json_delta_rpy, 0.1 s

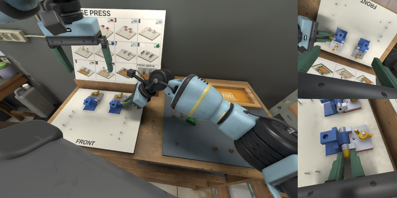R 454 249 41, -20 68 -71, 96 28 0, 14. L 399 307 242, -1 0 -100, -42 91 0, 110. Base. Head 23 48. Camera 198 30 426, 62 26 -74, 39 -92 0

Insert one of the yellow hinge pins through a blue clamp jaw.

{"right": {"grip": 0.25}}
